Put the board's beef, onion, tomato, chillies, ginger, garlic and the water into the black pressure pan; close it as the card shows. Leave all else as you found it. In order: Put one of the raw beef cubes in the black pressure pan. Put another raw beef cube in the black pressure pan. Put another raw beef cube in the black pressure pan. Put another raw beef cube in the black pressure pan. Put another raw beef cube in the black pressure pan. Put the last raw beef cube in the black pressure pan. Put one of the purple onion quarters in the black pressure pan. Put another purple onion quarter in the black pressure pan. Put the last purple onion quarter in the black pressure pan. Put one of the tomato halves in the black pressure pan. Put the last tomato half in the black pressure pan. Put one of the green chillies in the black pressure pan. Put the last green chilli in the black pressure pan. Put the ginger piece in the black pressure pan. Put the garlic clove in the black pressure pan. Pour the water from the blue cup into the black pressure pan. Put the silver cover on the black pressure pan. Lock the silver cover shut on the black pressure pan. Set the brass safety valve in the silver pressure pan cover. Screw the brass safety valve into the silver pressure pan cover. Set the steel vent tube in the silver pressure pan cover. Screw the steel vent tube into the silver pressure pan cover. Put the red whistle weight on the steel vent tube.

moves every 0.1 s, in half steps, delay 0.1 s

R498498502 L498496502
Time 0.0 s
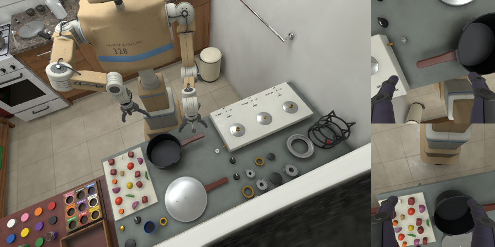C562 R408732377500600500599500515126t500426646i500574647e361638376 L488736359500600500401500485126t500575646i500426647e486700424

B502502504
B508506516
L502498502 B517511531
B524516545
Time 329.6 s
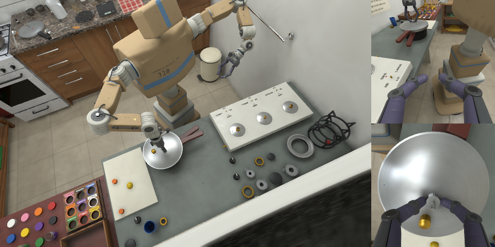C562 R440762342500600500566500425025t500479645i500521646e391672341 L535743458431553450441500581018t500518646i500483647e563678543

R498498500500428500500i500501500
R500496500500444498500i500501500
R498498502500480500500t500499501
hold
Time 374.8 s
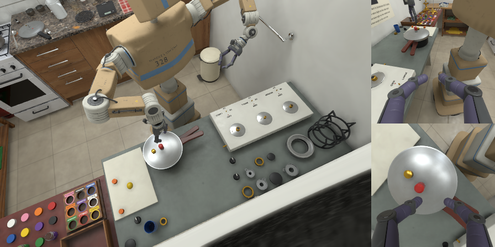C562 R446739351496600500542501591039t500472646i500528647e400648342 L536723459432553450441500581018t500518646i500483647e563653542

R510492520t500485500i500515500e522484506
R520486538e536476510
R528482554e546476512
R536478568
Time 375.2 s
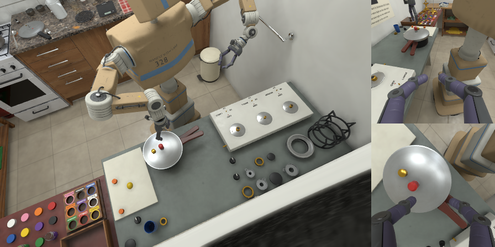C562 R450737358496600500542502591067t500458646i500541647e407643343 L536723459432553450441500581018t500518646i500483647e563653542

R542474576
R542474576
R540474576
R536476570
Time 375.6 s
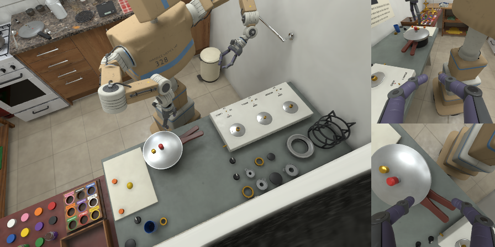C562 R460732375496600500542502591069t500457646i500542647e421639349 L536723460432553450441500581018t500518646i500483647e563653542

R530480560
R522486542
R512490526
hold
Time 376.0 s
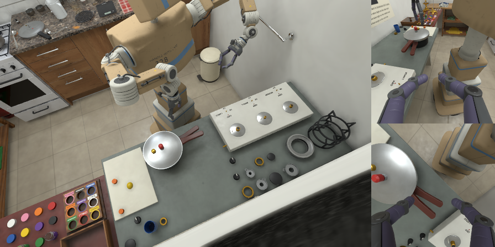C562 R465729384496600500542502591069t500457646i500542647e430637353 L536723460432553450441500581018t500518646i500483647e563653542

hold
R496498500
hold
hold
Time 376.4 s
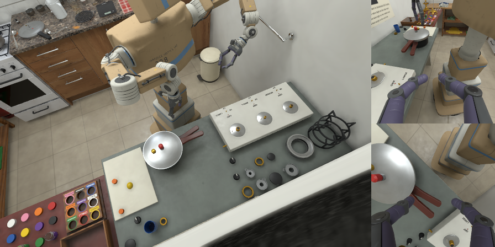C562 R466728385496600500542501591069t500457646i500542647e430637353 L536723460432553450441500581018t500518646i500483647e563653542

hold
hold
hold
hold
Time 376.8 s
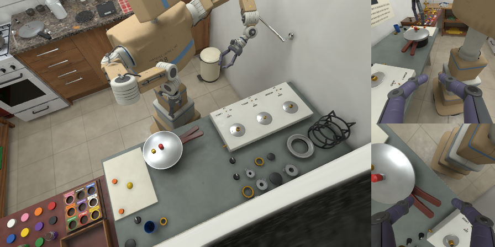C562 R466728385496600500542501591069t500457646i500542647e430637353 L536723460432553450441500581018t500518646i500483647e563653542

hold
hold
hold
hold
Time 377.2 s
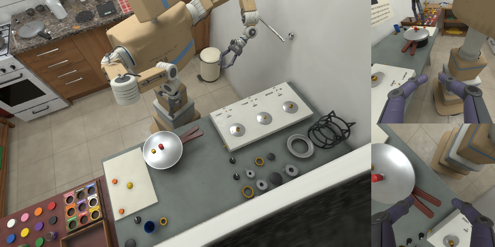C562 R466728385496600500542501591069t500457646i500542647e430637353 L536723460432553450441500581018t500518646i500483647e563653542

hold
hold
hold
hold
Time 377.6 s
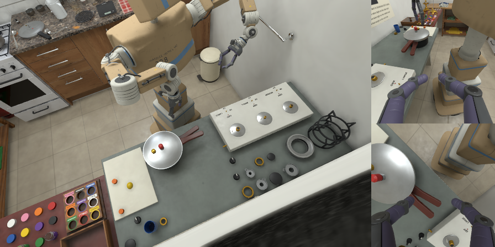C562 R466728385496600500542501591069t500457646i500542647e430637353 L536723460432553450441500581018t500518646i500483647e563653542

hold
hold
hold
hold
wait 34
done
